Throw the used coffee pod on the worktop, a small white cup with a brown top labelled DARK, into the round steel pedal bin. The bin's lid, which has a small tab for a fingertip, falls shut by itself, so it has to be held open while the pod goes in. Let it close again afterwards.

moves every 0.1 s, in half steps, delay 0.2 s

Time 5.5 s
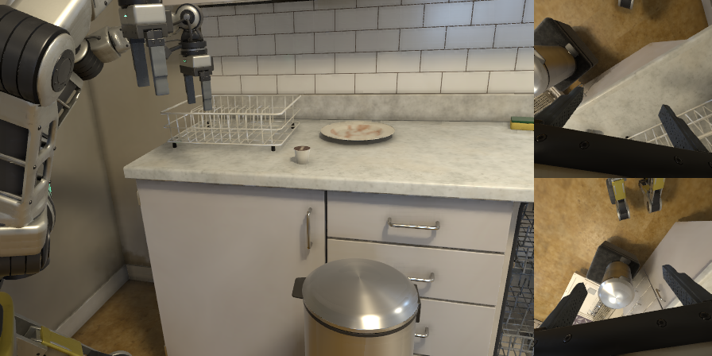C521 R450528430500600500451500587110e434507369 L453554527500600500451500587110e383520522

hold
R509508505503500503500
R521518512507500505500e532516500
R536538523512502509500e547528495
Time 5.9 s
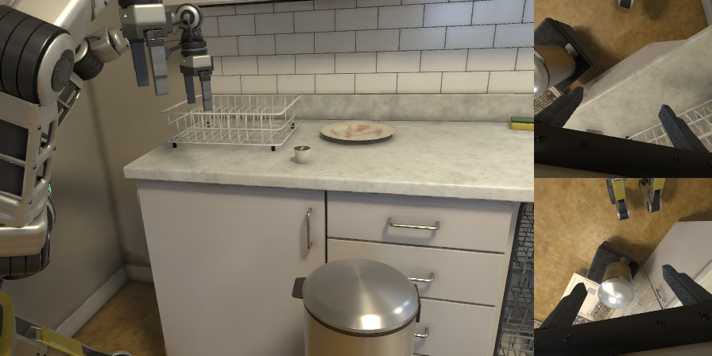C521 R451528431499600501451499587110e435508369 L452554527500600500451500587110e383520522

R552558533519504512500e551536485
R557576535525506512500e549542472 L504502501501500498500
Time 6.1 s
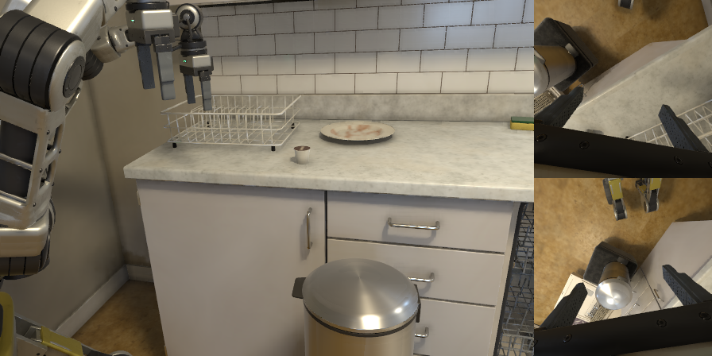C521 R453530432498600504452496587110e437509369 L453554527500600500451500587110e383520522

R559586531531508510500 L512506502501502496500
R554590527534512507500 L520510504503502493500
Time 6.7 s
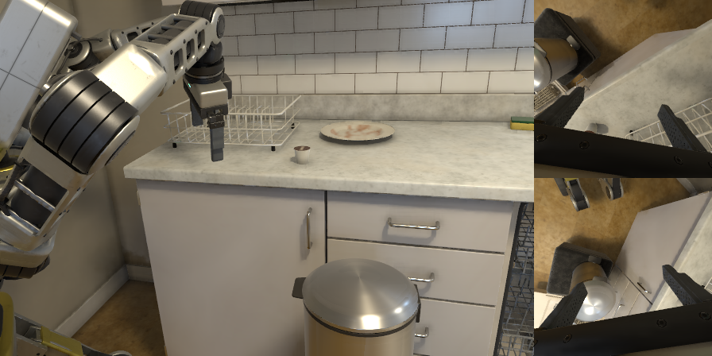C521 R471558443490592539465461585110e453527356 L459558528509600504453501588107e384522524

R540566518537516504500 L553528512511506478497e506514511
R540566518535516505500 L555526513509506478500
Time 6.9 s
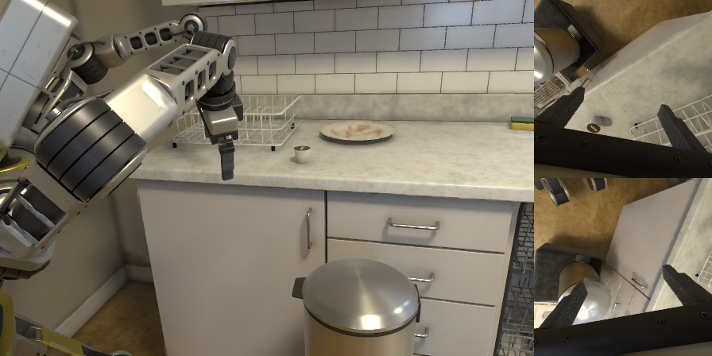C521 R475564444492587548469452582110e455530353 L463560529515599506454501589107e385523525

R540568518535516505500 L555528513509506476500
R540570518535518505500 L555526513509506476500
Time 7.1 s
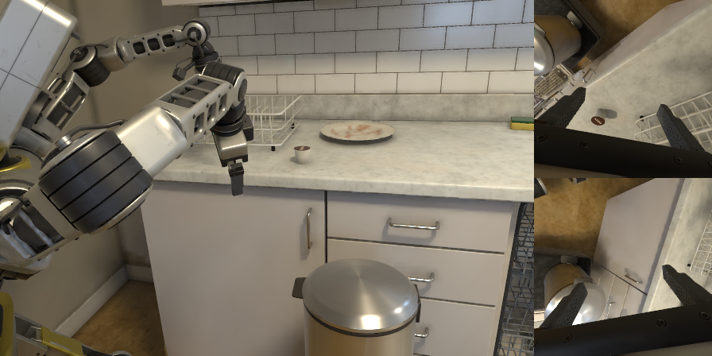C521 R480573447494578562476438575110e457540346 L471564531525596510457502590104e386525526

R537570514535518503500 L555526513509506478497
R534570513535518503500 L553526512509504478500
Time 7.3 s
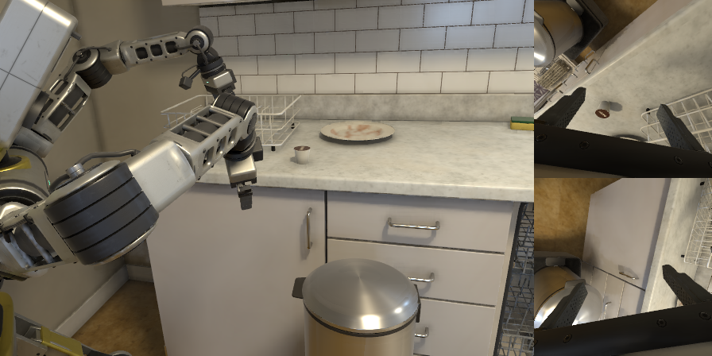C521 R483579448496572570481431570110e458544345 L475566532531594512459502591104e387526527

R531572510533520504500 L553528512509504478500
R529572507531522503500 L553524512509506476500e514524514
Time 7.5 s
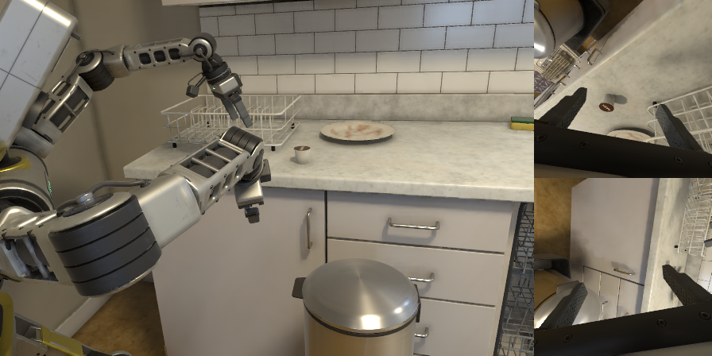C521 R487586450500562579486422561110e459550341 L481569533539591514461502592101e388528528

R525572503530526501500 L553526512511506476497
R522572498528528500500 L553524512509506476500
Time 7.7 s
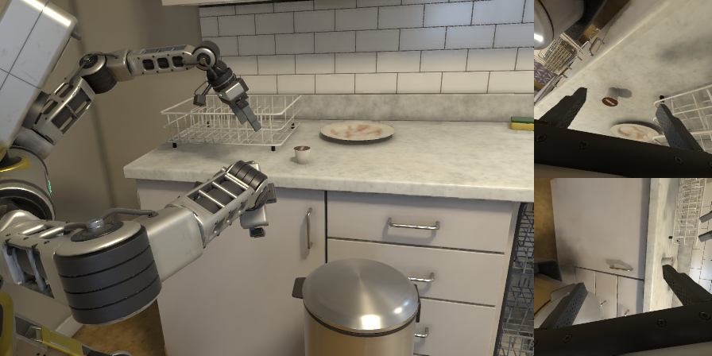C521 R490594451505552585491415552110e459557339 L487571534547587517462502593101e389530528

R521570491523530501500 L554524510509504478500
R522566487522532500500 L554526510509504478500
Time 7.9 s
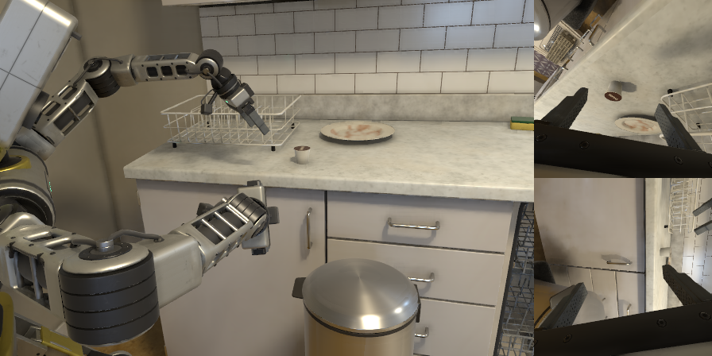C521 R493604451515540590498409541110e459564337 L494575536556580519465502594098e391534530

R522562483522534500500 L553524512509506478497
R523562479519534501500e507536505 L547520512508506479500
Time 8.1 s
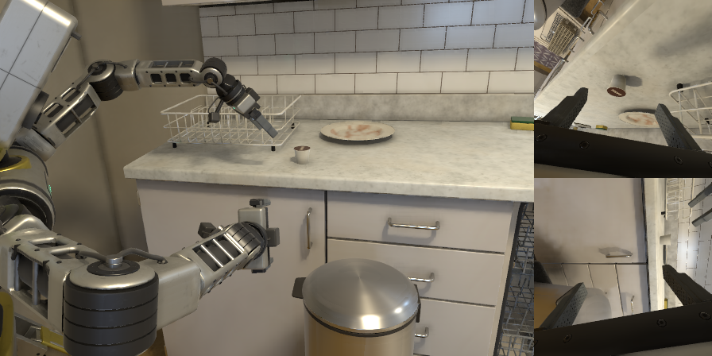C521 R495609450523535591501407536110e459566336 L498577537561577520466502594098e392535530

R522562481517532500500e507542509 L539518509509504482500e510514497
R519554484517526500500 L530516505508502486500
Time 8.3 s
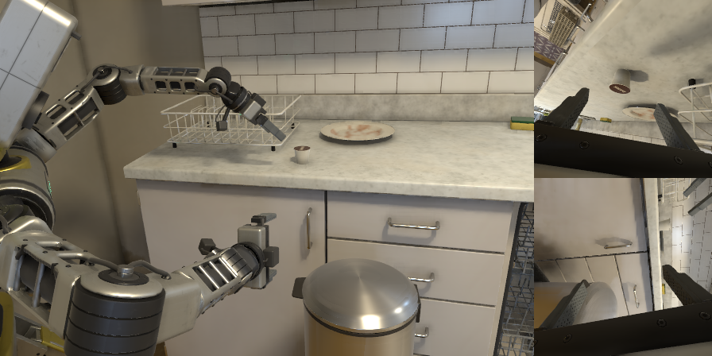C521 R497616448534528590505404528110e459569337 L504579538567571521469501595095e394537530

R515540489515518499500 L522508504504502491500
R508526495509510499500 L514506503502502494500
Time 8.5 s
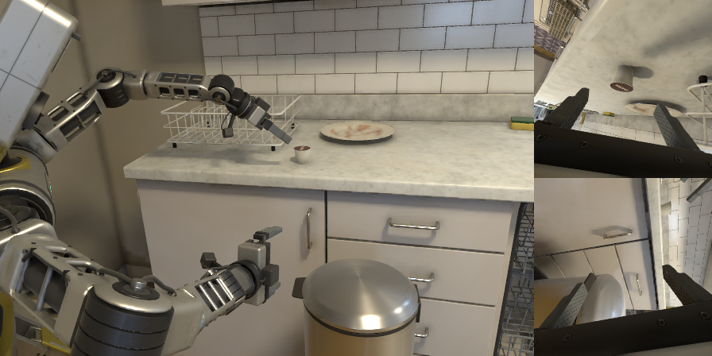C521 R500623446544523587508403521110e460574337 L508581539572566523470500595095e396540530

hold
hold
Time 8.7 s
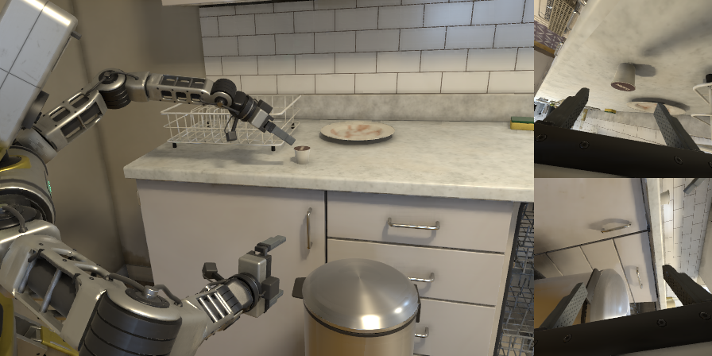C521 R501627445549518585509402516110e461577339 L510582539574564523471500596095e397540530

hold
R502502501 L502500501498500499494
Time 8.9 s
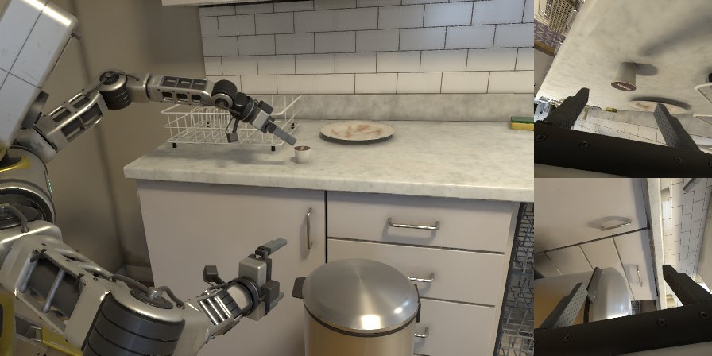C521 R501627445550518585509402515110e461578340 L510582539574563523471500596095e398541530

R506514507 L507508503
R514526514 L517516507500498500492
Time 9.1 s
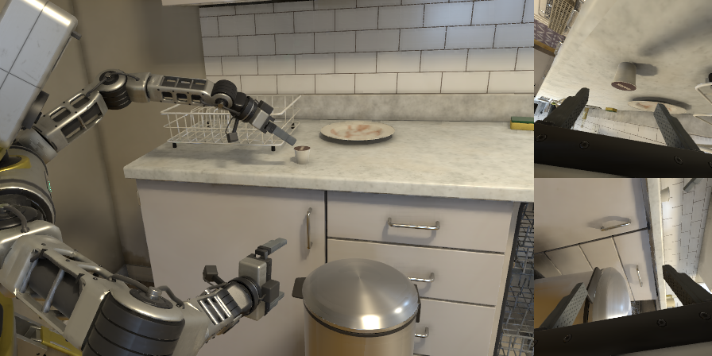C521 R501627445550518585509402515110e461578340 L510582539574563523471500596095e397541530

R528536528501500498500 L532530510
R537536538 L544538513500500500496
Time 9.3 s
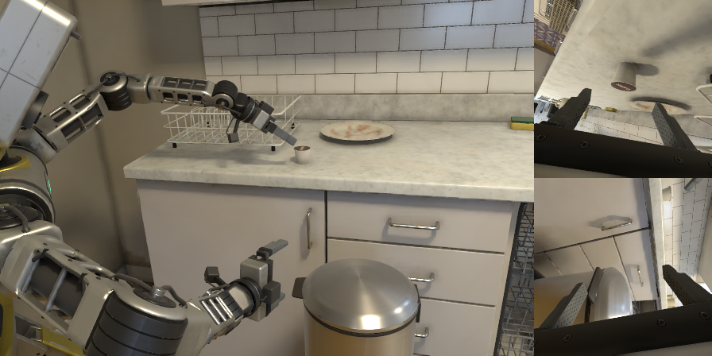C521 R503630447550518585509402515110e463579342 L512584540574563523471500596086e399543529

R537524538 L549542517
R530508529 L545538516500500500495
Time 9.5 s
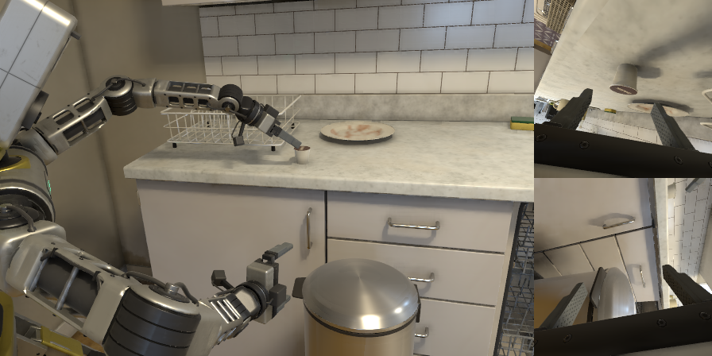C521 R505633450550517585508401515110e465580345 L515587541574563523470500595082e401545528

R515500517 L534530511
L525522508
